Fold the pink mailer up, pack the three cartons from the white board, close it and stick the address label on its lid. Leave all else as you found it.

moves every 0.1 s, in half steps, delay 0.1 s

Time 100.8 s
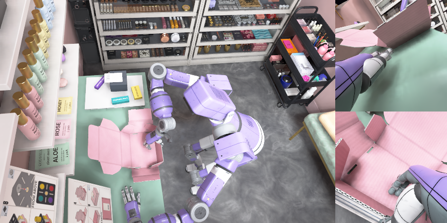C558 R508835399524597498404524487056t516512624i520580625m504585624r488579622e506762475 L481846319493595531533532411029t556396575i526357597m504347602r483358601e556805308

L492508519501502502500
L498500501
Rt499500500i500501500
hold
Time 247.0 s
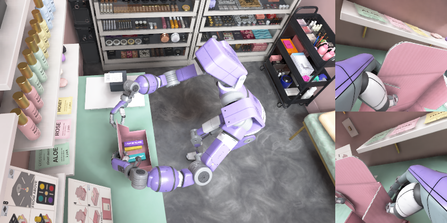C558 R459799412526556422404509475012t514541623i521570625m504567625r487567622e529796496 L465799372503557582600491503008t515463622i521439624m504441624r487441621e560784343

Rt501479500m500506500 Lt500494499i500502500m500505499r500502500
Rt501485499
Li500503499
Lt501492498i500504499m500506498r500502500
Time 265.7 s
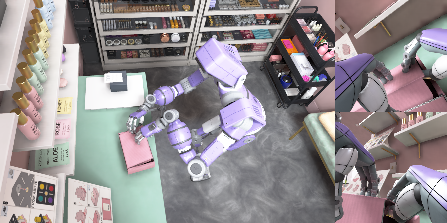C558 R478815411488547413441426468004t515537624i521553624m504558625r487560620e558818502 L491814402481598491589521541067t514494624i521412625m504412625r488412622e560799357

Lm500504500
R498502501t507516494i500496499m500491496r500497499
R500506503501500494500t501503499i500499500m500498499r500499500
R498510504502500493500t500499500i500501500m500501500r500501500
Rt501499500i500502500m500502500r500502500
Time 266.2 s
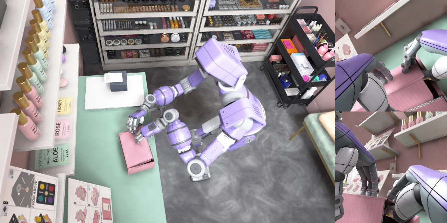C558 R478815411488547412440426469005t515536624i521553624m504558625r487560620e558818502 L491814402481598491589521541066t514494624i521412625m504412626r488412622e560799357

Rt501499500i500503500m500502500r500502500
Rt501499500i500503500m500502500r500502500
Rt501494499i500509500m500508500r500507500
Rt501494499i500510500m500509500r500509500
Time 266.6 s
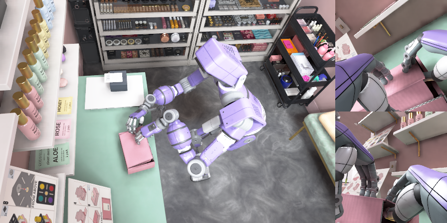C558 R478816412489548413439428468012t514532625i521556624m504561625r487564621e557818503 L491814402481598491589521541065t514494624i521412625m504414626r488412622e560799357

Rt502495499i500508501r500508501 Lm501501499
Rt502497500m500500501r500502501
Rt502499500m500497500r500497501
Rt502501500m500497500r500495500 Lm500499500
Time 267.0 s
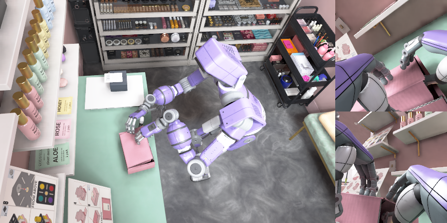C558 R478816412489548413439428468028t514525624i521566625m504569625r487573622e557818503 L491814402481598491589521541065t514494624i521412625m504415625r488412622e560799357

R501498502r500496500
Rt502503500 Lm500498500
hold
R500500503t501504500 Lm499499501
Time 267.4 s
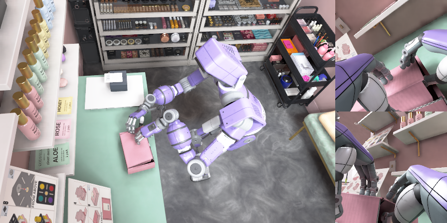C558 R478816412489548413439428468027t515524624i521566625m504566625r487568622e557818503 L491814402481598491589521541065t514494624i521412625m504414625r488412622e560799357

R499500506 Lm499499501
R500498516t501504500
R497496525
R495496532
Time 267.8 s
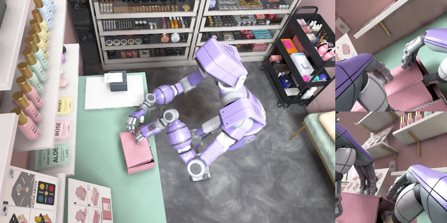C558 R478815414489548413439428468025t516526624i521566625m504566625r487567622e558818504 L491814402481598491589521541066t514494624i521412625m504412625r488412622e560799357

R496494537500500497500t500502500
R494492541501500494500t499500500 Lm500501500
R492486545499502493500t499499500
R490482549501502492500
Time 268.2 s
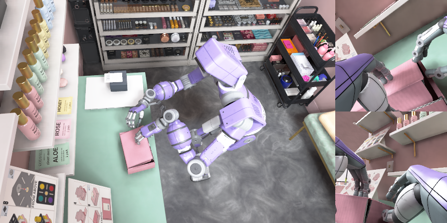C558 R477814422490549413437429468022t516529624i521566625m504566625r487567622e558817510 L491814402481598491589521541066t514494624i521412625m504412625r488412622e560799357

R491484543501500492500t500499500 Lm501501500
R494490525501500494500
hold
Lm500502500
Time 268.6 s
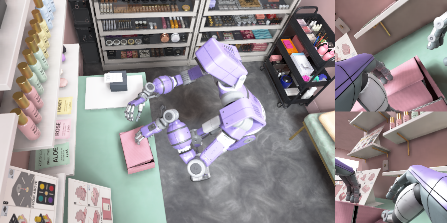C558 R476811430492549413433433468023t515528624i521566625m504566625r487567622e557814517 L491814402481598491589521541066t514494624i521412625m504412625r488412622e560799357

hold
hold
R491486502508498475500 L504510499500506503500
R484472505515496452500 L509520495499510506500
R477468510519498444500 L511524494497512505500
